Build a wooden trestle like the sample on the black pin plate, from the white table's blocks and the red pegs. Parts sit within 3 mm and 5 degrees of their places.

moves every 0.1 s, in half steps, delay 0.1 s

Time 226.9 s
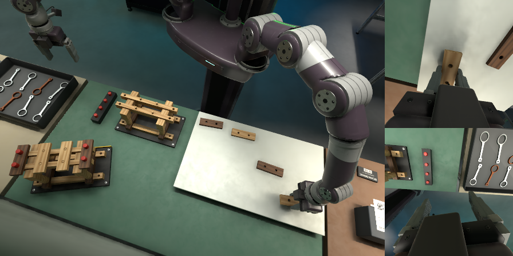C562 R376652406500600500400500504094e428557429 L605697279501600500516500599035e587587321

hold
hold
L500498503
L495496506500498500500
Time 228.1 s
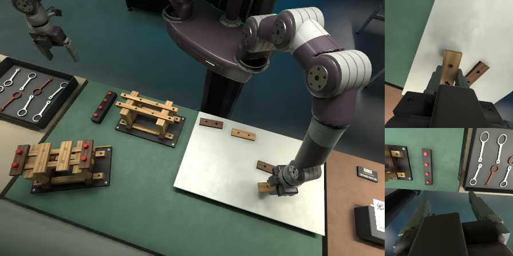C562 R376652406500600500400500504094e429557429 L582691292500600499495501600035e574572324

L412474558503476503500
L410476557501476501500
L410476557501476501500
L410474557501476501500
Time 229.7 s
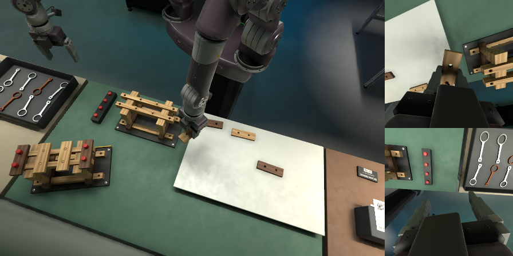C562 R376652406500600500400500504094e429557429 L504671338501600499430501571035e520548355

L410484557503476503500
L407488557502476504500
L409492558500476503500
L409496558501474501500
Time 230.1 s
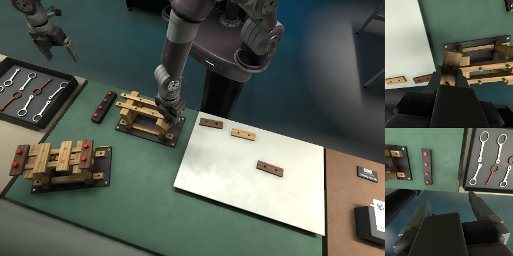C562 R376652406500600500400500504094e429557429 L484668350500600499418501557035e511548366

L410500557503474503500
L413504554503476503500
L420508552501480501500
L432508544500482500500
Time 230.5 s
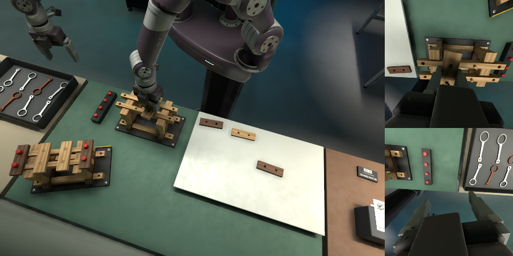C562 R375652406500600500400500504094e429557429 L465669362501600500408501540035e501553374

L445508535500484500500
L462506525501490501500
L475502516501494501500
L488500508
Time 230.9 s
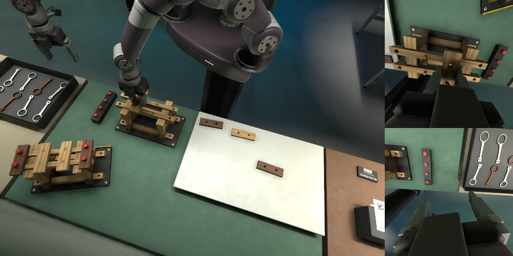C562 R375652406500600500400500504094e429557429 L452671369502600500405502530035e495560379

hold
hold
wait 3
L506498500
hold
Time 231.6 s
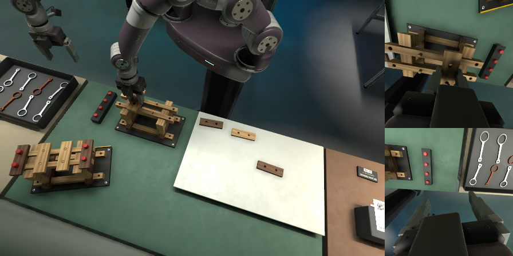C562 R375652406500600500400500504094e429557429 L450671370501600500404501529035e494561380

hold
hold
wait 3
L503504500
L504508501
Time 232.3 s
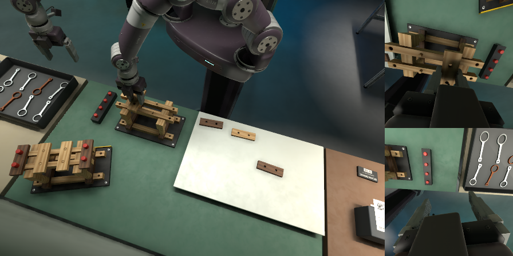C562 R375652406500600500400500504094e429557429 L450671370501600500404501529035e494560380

L504512501
L503512500
L503514500
L503514500
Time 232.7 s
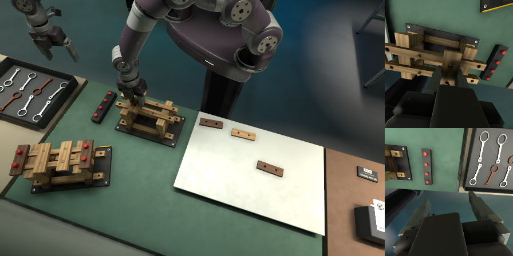C562 R375652406500600500400500504094e429557429 L450674370501600500404501529035e493562379

L503510500
L503506500
hold
hold
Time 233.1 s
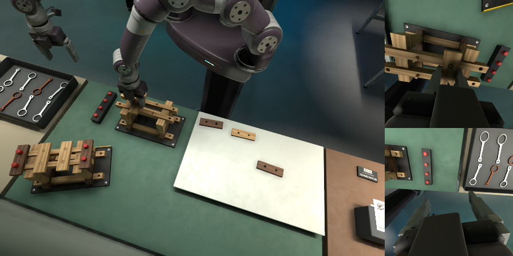C562 R375652406500600500400500504094e429557429 L451676370501600500404501529035e492564379

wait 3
L504500501500500500514
L504500501500500500513
hold
hold
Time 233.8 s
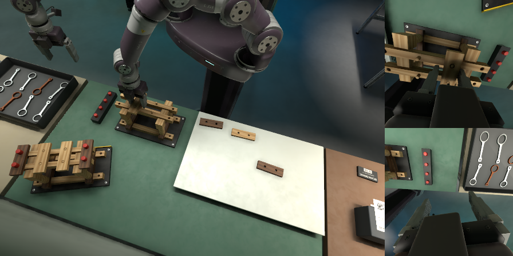C562 R376652406500600500400500504094e429557429 L451676370501600500404501528048e492564379

L503492500
L504478498
L517468493500506503500
L533462484500514503500
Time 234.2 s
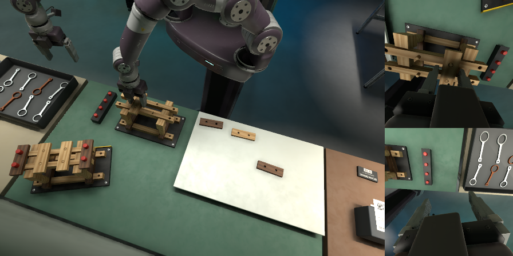C562 R375652406500600500400500504094e429557429 L451674370501600500404501529048e493563379

L555470471500522500500
L577486461500530500500
L591496455499534501500
L598498453499536499500
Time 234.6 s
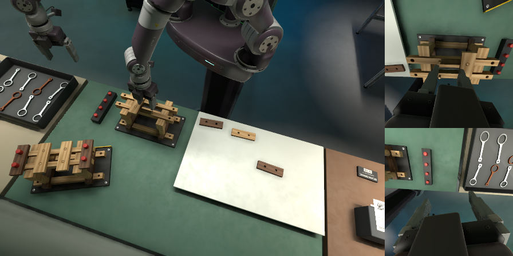C562 R376652406500600500400500504094e429557429 L464669364499600500411499546048e500555376

L599500457499538499500
L600502460499538499500
L600502463499538499500
L601504467499538499500
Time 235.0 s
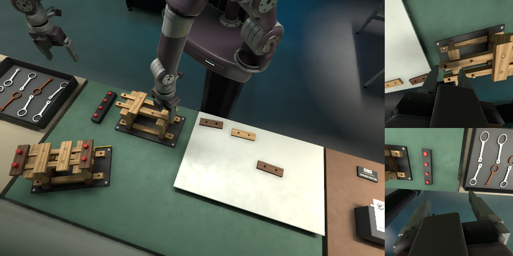C562 R376652406500600500400500504094e429557429 L485669355499600500428499569048e509549369

L603512471499538499500
L603520477497538497500
L605526481497538497500
Re499504499 L605532483500538497500e526518443
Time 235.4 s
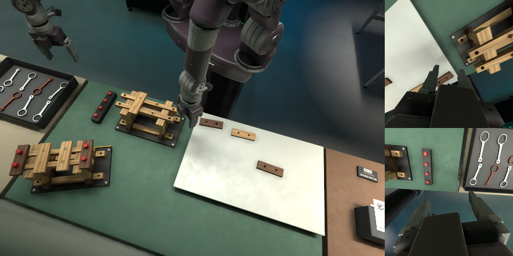C562 R376652406500600500400500504094e429557429 L506673349499600500450500587048e518547361

L606536489500538497500e530526436
L603536495500538500500e547534438
Re500500500 L603536498499536499500e557538441
L605542505499536499500
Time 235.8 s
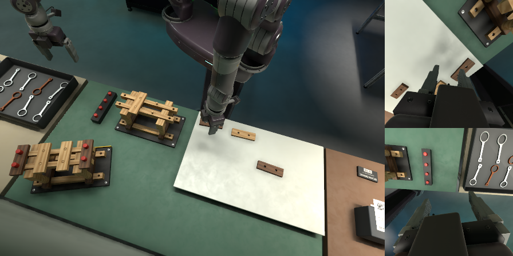C562 R375652406500600500400500504094e429557429 L528681348499600501477499597048e526553348

L604544506497536497500
L603546511498536496500
L599546512498534496500
L592544514500530497500
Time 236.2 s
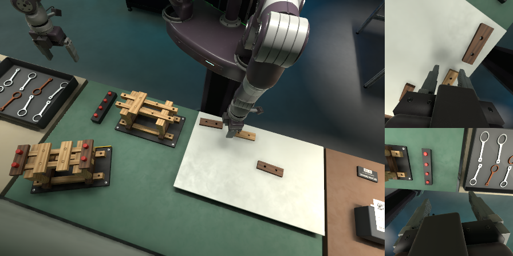C562 R376652406500600500400500504094e429557429 L549690350499600501504499600048e544564334

L579538513500526497500
L564532512498522496500
L546522508498516496500
L529514504499508499500
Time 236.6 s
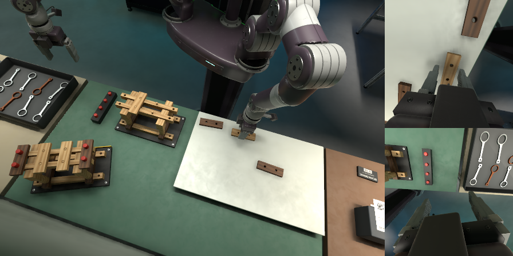C562 R376652406500600500400500504094e429557429 L564698352499600501522499598048e566575329

L514508505500504500500
hold
L504500501500500497500
hold
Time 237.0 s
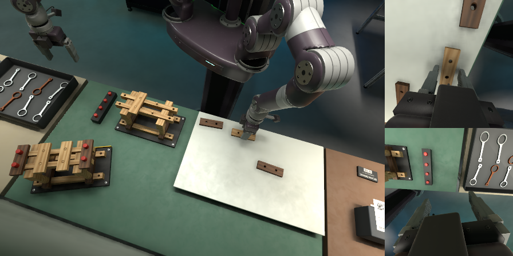C562 R376652406500600500400500504094e429557429 L567699353499600501525500597048e572577329

L501498501
hold
hold
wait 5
L499500501
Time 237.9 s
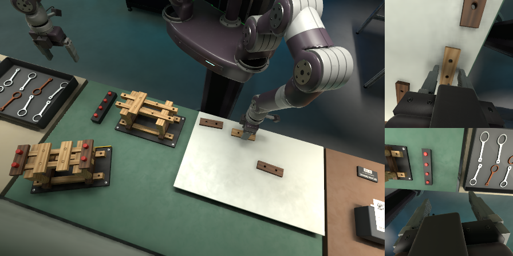C562 R376652406500600500400500504094e429557429 L567699352500600501525499597048e572577329

hold
hold
hold
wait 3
L500506503
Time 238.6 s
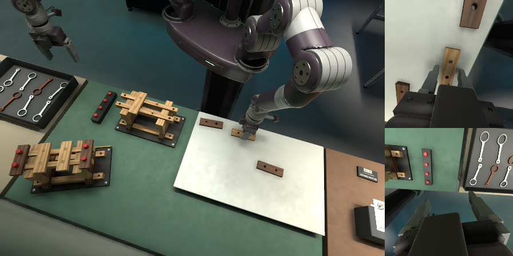C562 R376652406500600500400500504094e429557429 L567700352500600501525499597048e571577329

L500514503
L500518503
L501518501499500501500
L501514501
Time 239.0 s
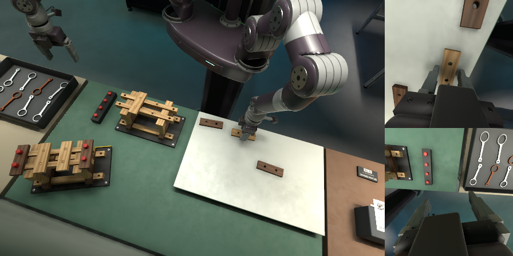C562 R376652406500600500400500504094e429557429 L567703353500600501525499597048e571580328

L501508501
hold
hold
L501500501500500500480
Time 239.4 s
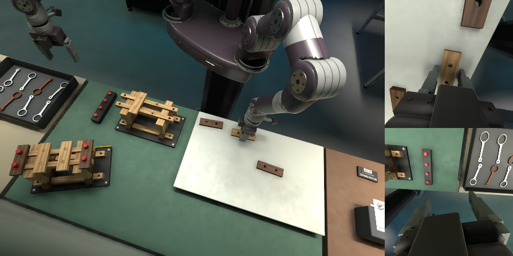C562 R376652406500600500400500504094e429557429 L567704353500600500525500597048e572583327

hold
hold
hold
L496490499500498500492
L486474498500494500500
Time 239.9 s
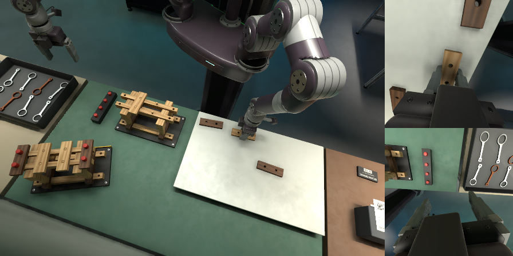C562 R376652406500600500400500504094e429557429 L567704353500600501525500597035e572583327

L470462495500488500500
L451456489499480501500
L444462488499476501500
L447472491500478503500
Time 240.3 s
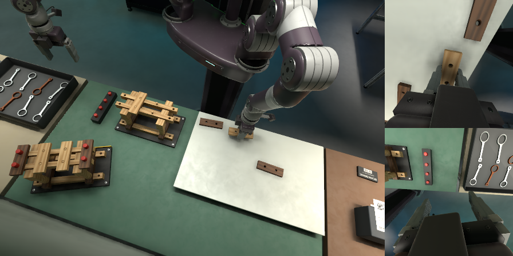C562 R376652406500600500400500504094e429557429 L560697351500600500515500599035e561574328

L463482494500486503500
L486492498
hold
L503500500500498500500
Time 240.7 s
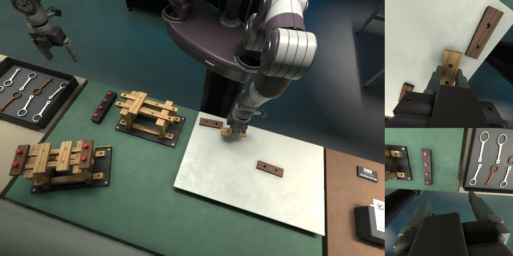C562 R375652406500600500400500504094e429557429 L552693350500600500505500600035e550569331

hold
L500498500500500500500
L496496502500498500500
L487492502500494500500
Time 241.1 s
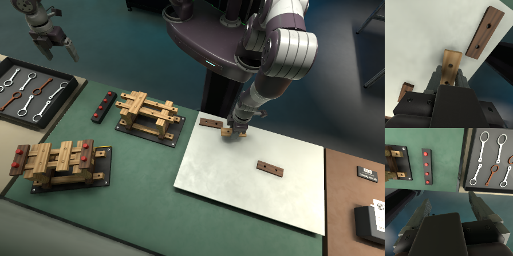C562 R376652406500600500400500504094e429557429 L552693349500600500504500600035e550569331

L470486500500488500500
L450478499499480501500
L433472500500472503500
L422466501500466503500
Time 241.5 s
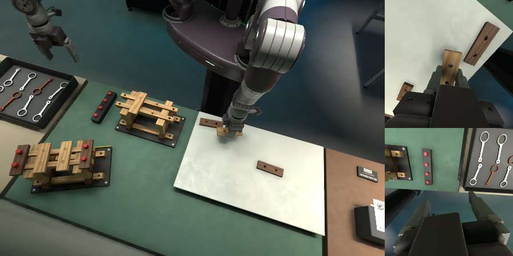C562 R376652406500600500400500504094e429557429 L546691349501600500494500600035e541566334

L417462504501464501500
L414460504502464504500
L415458505502464504500
L418460508500464503500
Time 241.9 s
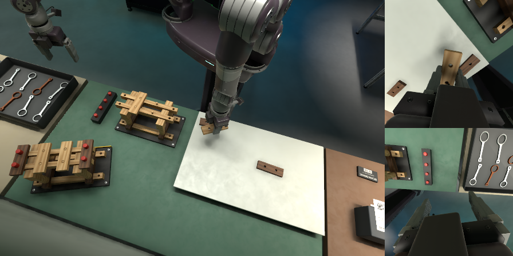C562 R375652406500600500400500504094e429557429 L528683349501600500468501595035e526556346

L420460509501464501500
L419460514501464501500e479470551
L417462515501464501500e482476551
L418466518501464501500e480482547
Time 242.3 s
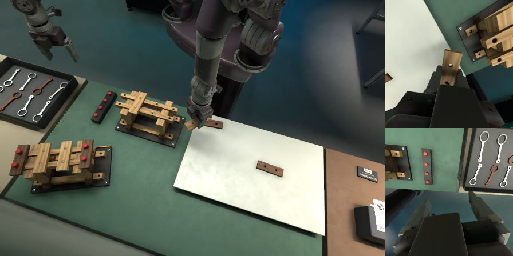C562 R376652406500600500400500504094e429557429 L511675351500600500444500583035e519549358

L419474525501462501500e475492537
L421482526501462501500e471500533
L421490529500464503500e468508528
L423496530500464503500e465514525
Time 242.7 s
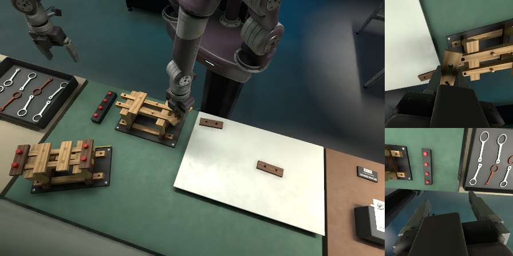C562 R376652406500600500400500504094e429557429 L493669355501600500423501564035e514547367

L427500532501466501500e465518522
L433504531501468501500e466520521
L444506528501472501500e470522516
L456506520501478501500e474520512
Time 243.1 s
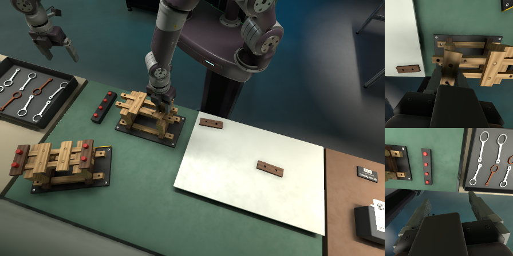C562 R375652406500600500400500504094e429557429 L478669361501600499411501545035e506550373

L470506513500484500500e481516507
L481504510500490500500e486512504
L492502506501494501500e493506502
Le499502499
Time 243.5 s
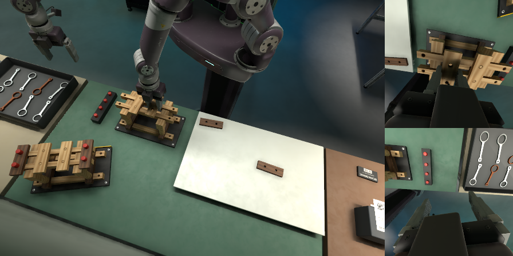C562 R375652406500600500400500504094e429557429 L469671365502600500405502530035e501553375

hold
hold
hold
hold
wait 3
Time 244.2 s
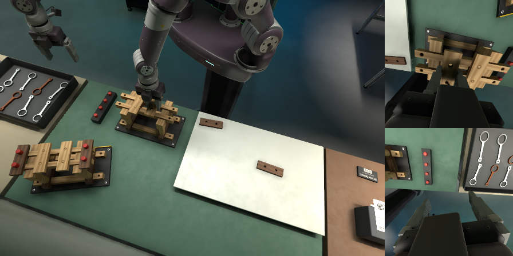C562 R375652406500600500400500504094e429557429 L468671365501600500404501529035e501553375

hold
hold
hold
L504498498
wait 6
L503504503
L503508503
L504512501
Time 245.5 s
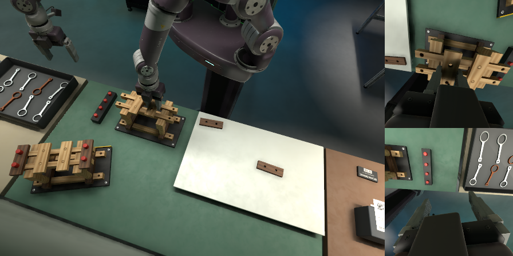C562 R375652406500600500400500504094e429557429 L468671365501600500404501529035e501554375

L503514500
L503514500499502501500
L503512500
L504510501
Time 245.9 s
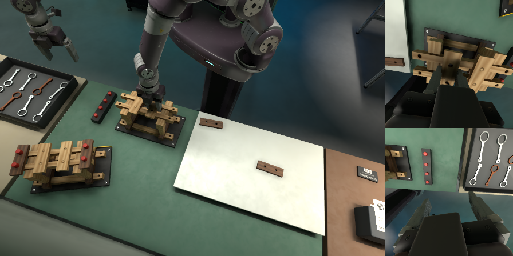C562 R375652406500600500400500504094e429557429 L468675365501600500405501530035e500556375

L504508501
hold
hold
L503500500
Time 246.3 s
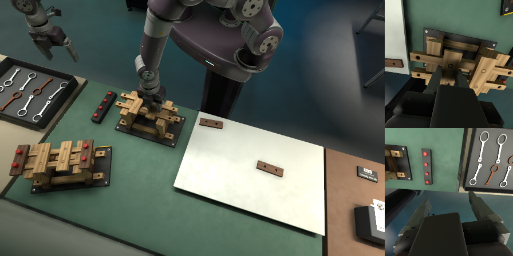C562 R376652406500600500400500504094e429557429 L468676365501600500405501530035e499557375

hold
hold
L503500500500498500514
L503500500500500500513
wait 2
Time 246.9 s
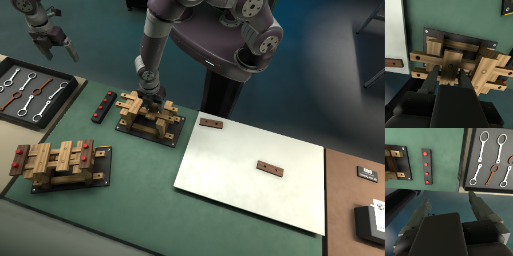C562 R375652406500600500400500504094e429557429 L468677365501600500405501530048e499558375

L503492500
L506480500500498500500
L515470495500494500500
L532466488500490500500
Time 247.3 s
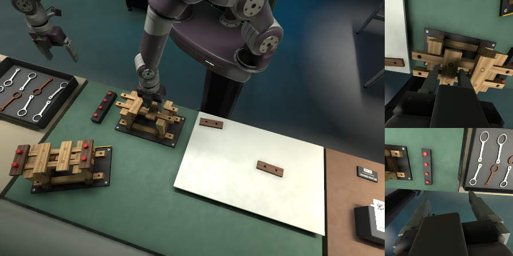C562 R375652406500600500400500504094e429557429 L469674365501600500404501529048e500556375

L552472477499482501500
L577488467499474501500
L592502459500468500500
L599510457500466500500
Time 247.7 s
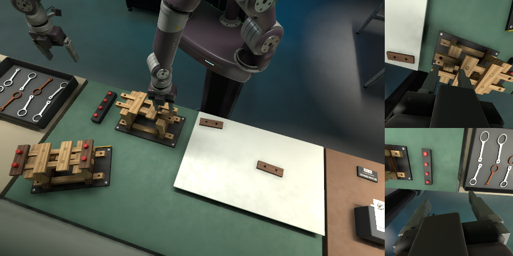C562 R376652406500600500400500504094e429557429 L482670360500600500401500514048e507549372

L601512455500466500500
L601512455499466499500
L601514455499466499500
L601518458499466499500
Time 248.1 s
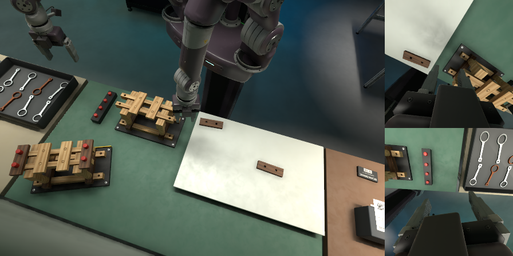C562 R376652406500600500400500504094e429557429 L503673351499600500401499489048e516548363

L599518457501464499500
Re499504499 L601518455501464499500e551514430
L599518454500466500500e560516433
L599520454500468500500e573518439
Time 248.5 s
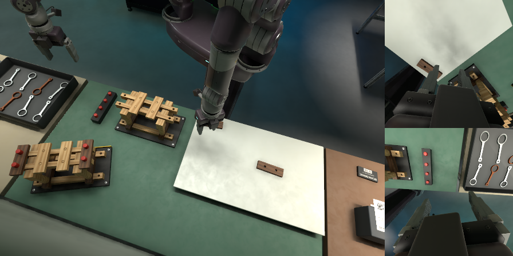C562 R375652406500600500400500504094e429557429 L524677342500600500407500463048e526550349

L599520454499466499500e579520447
L599522457499466499500e582524450
L600526460499466499500
L598528458499466499500
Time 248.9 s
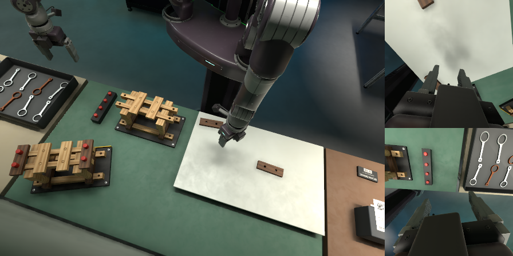C562 R376652406500600500400500504094e429557430 L545682333499600501419500441048e544554337

L597528460499466499500
L595530459499466499500
L595532459499468499500
L594534460499468499500
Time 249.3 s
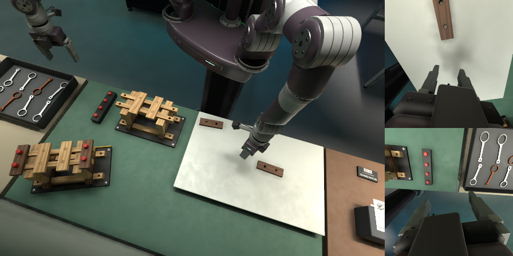C562 R376652406500600500400500504094e429557429 L565688324499600501437500423048e563561330

Re499500499 L590534462499468499500e568542501
Re497500500 L583534464499470499500e560542508
L573528468500474500500e551538500
L559522475500480500500e541530496
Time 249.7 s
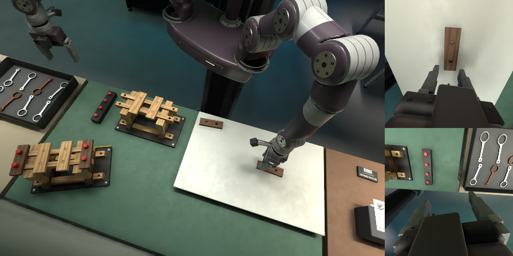C562 R376652406500600500400500504094e429557429 L584696316500600501456501410048e578569328

Re500500500 L543516482500486500500e527524500
L528512490499492499500
L515506495499496499500
hold
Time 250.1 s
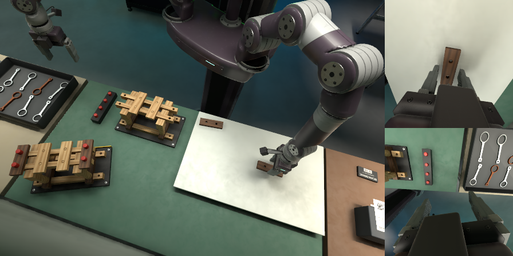C562 R376652406500600500400500504094e428557429 L592700313499600501464501407048e585575328

L501498501
hold
hold
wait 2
L497498503
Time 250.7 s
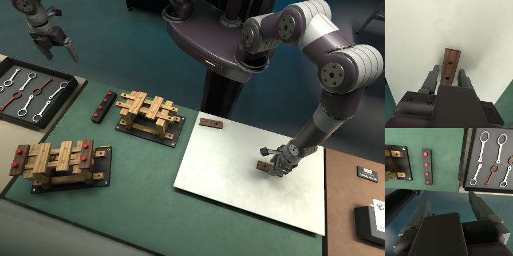C562 R376652406500600500400500504094e428557429 L592700312499600501464501407048e585575328

hold
hold
hold
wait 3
L501506501500498500500
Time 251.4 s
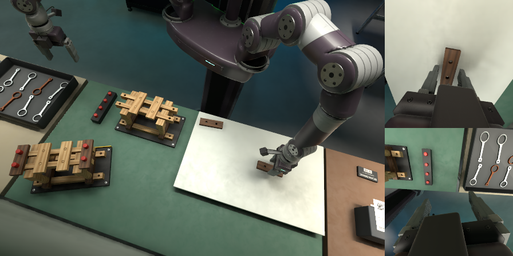C562 R376652406500600500400500504094e428557429 L592700313500600501464501407048e585575328

L500514500
L500518500
L501518501
L500514503
